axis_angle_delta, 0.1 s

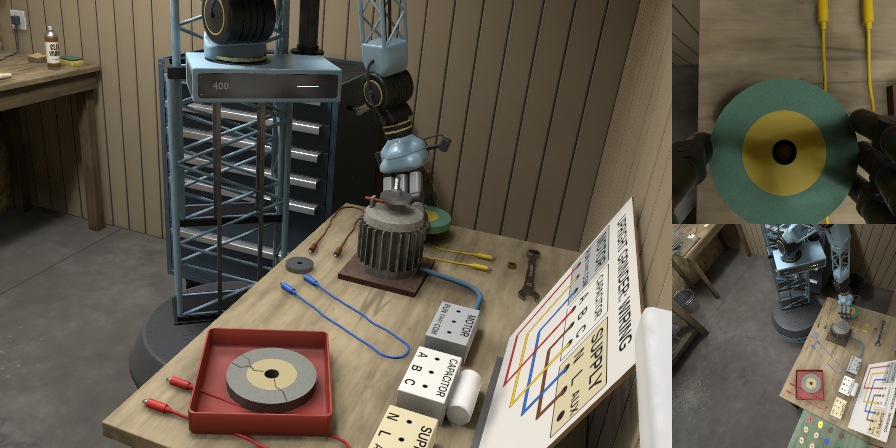R 485 333 51, 26 28 -92, 74 -67 0, 118, tips 0 -71 176, 30 64 178, 0 70 178, -30 63 178. Base. Camera 1642 -234 575, -87 28 -40, 28 96 7

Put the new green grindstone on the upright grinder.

position: -0.1 -0.1 1.9; gripper: 10.3; thumb: 0.0 2.7 0.0; index: 0.0 -1.4 0.0; middle: 0.0 -1.8 0.1; ring: 0.0 -1.3 0.0
base: 0.0 0.0 0.0
